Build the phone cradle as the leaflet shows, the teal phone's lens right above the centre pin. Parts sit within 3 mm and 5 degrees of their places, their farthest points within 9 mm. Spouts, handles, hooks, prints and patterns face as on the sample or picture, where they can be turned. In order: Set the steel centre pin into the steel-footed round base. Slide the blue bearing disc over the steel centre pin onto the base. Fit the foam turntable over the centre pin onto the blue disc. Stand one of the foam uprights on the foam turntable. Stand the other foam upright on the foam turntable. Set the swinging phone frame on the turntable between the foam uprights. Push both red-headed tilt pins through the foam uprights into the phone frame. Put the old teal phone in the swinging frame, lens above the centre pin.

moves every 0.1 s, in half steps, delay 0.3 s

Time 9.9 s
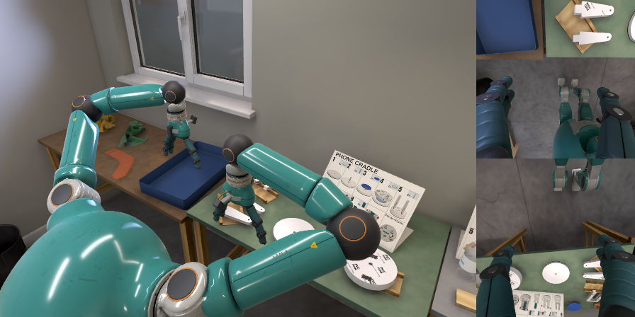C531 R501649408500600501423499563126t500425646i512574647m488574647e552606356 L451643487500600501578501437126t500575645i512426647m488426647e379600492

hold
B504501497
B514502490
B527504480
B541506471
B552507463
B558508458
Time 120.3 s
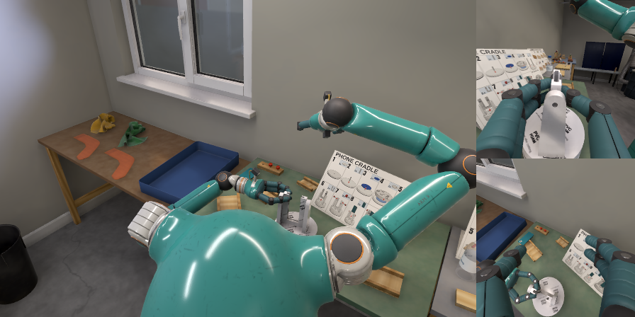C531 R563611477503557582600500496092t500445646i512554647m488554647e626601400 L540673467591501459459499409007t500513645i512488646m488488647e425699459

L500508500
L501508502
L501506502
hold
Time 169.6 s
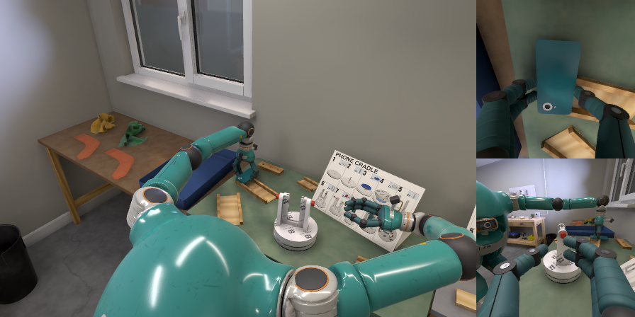C531 R587667445405498533533498595023t500480645i512520647m488520646e615633367 L506706549498600501578502438051t500534645i512467646m488467646e456648494

hold
L498498501
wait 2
L500498500
hold
R500496500502502499500t500497500i500503500m500503500 L500494500
R501484507504510499500 L502476499
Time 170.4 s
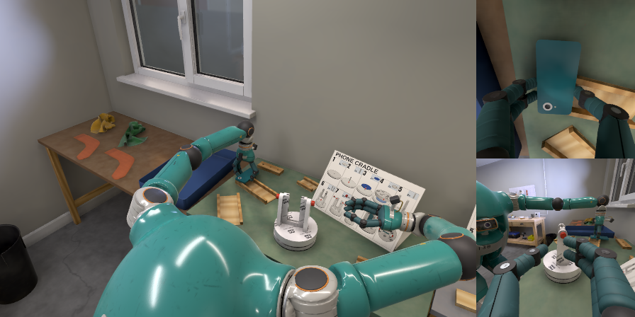C531 R587667445405498533533498595023t500480645i512520647m488520646e615633367 L506706549498600501578502438051t500535645i512467646m488467646e456648494

R502466517507520496500 L507456496500498497500
R502450524509530495500i500501500 L532444488500490484500
R502440530508538493500 L557444480498480473500
R504430539508546493500 L577452470494472466500
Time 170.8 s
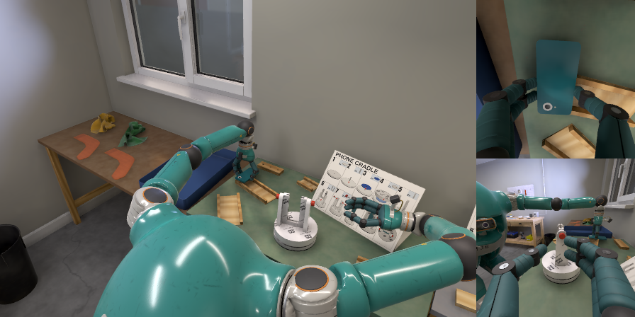C531 R587666446407498535535497593027t500478645i512522647m488521646e615632365 L506704549498600501578502438051t500535645i512467646m488467646e456647494

R505422546508552493500 L591456464489466459500
R505420549505556496500 L594456462485464458500
R503422550500558497500 L589454460481464456500
R504422554494558500500 L590450457476464457500
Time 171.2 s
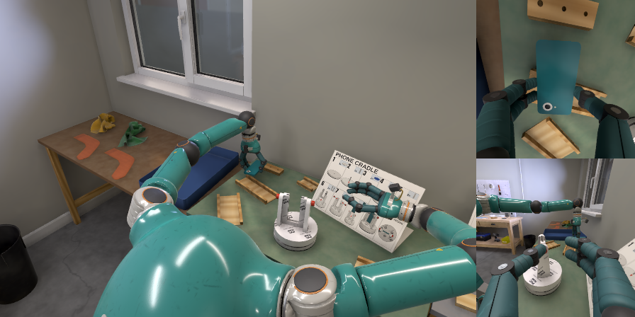C531 R588653453419499559559490580029t500477645i512523647m488522646e616624353 L517693545516599500585487449051t500534645i512467646m488467646e454644495

R504426557490556501500 L585448458470466460500
R504436554487552500500 L580450461469468464500
R503446550483546502500 L569452464468472466500
R505448551479544503500 L568448463464472468500
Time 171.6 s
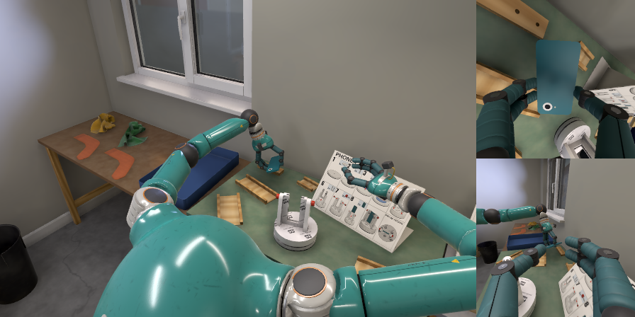C531 R589636464450500587586488550029t500477645i512523647m488522646e614618342 L538683537546589496586454477051t500534645i512466646m488467647e453647495

R506444556473546502500 L573442459457470466500
R507446557469544501500 L576436456452470465500
R506454553469540498500 L571434457447472466500
R505466546470534496500 L570430456442474466500
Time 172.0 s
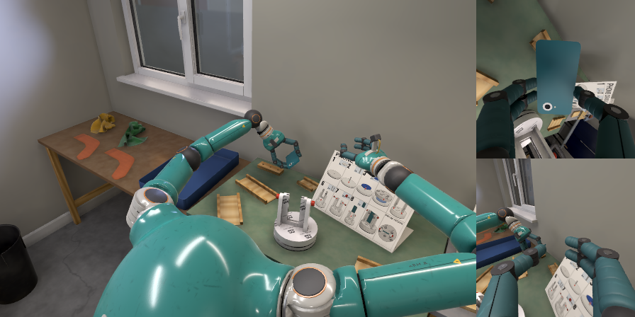C531 R590623475482511598598494518029t500477645i512523647m488522646e614616345 L555672528569571490572431509051t500534645i512466646m488467647e455650494

R504476536475526498500 L570426456436476468500
R504484523482516497500 L568424457431478469500e537528484
R503494510493508498500 L566422457427480470500
L558428460427484473500
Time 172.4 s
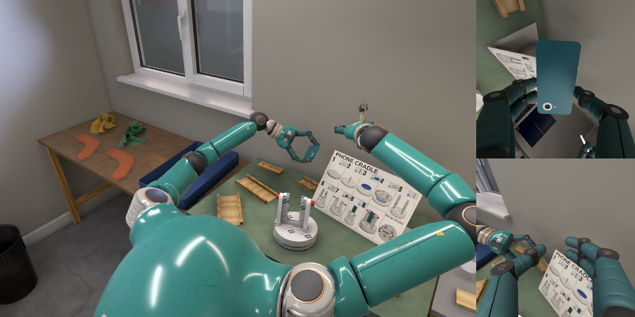C531 R592614486510533594599494491029t500477645i512523647m488522646e609606362 L572657519588546484547428551051t500534645i512466646m488466647e460655492

L555428463428488475500
R499500498 L546440471435490480500
L536450477446494483500
L521468485464496489500
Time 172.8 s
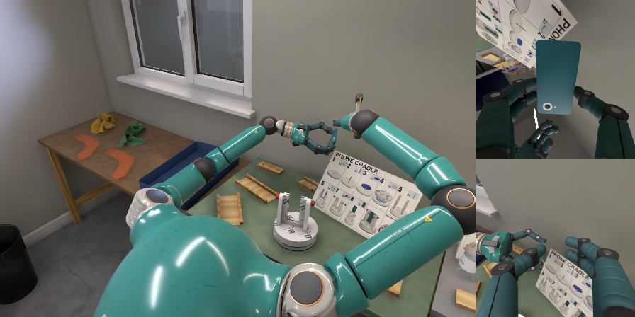C531 R593613489517540590599492485029t500477645i512523647m488522646e606603368 L586640509597515482523457587051t500534645i512466646m488466647e468659489

L509486492
L502496499496500498500
hold
hold
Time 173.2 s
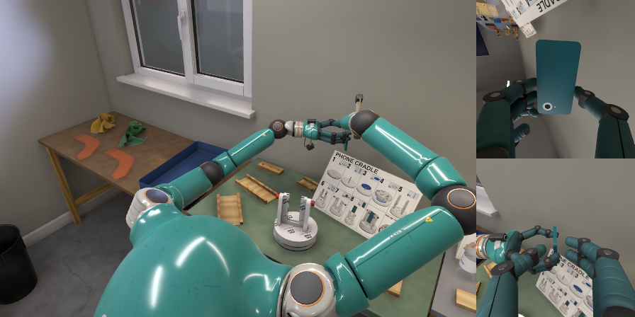C531 R592613489517540590599492484029t500477645i512523647m488522646e606603368 L594629504599496485515492599051t500534645i512466646m488467647e474661486

R504508517
R507516533498500501500
R508522543
R509520545498500501500
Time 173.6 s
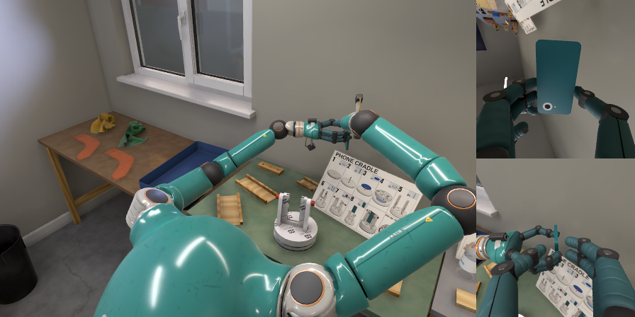C531 R592613489517540590599492485029t500477645i512523647m488522646e606603368 L595628504599495485515494599051t500534645i512466646m488467647e474661486

R510518539
R506512529
R505508515
hold
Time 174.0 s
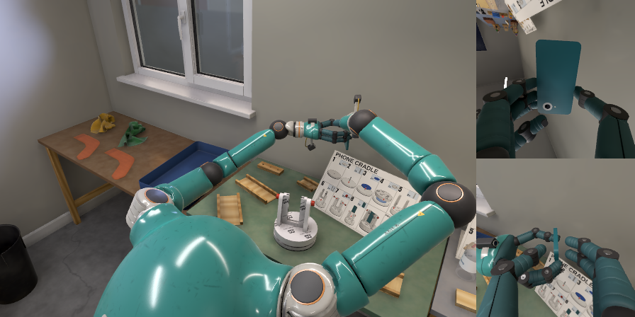C531 R594617498517541589599493485029t500477645i512523647m488522646e604605375 L595628504599495485515494599051t500534645i512466646m488467647e474661486

R500500500
hold
hold
hold
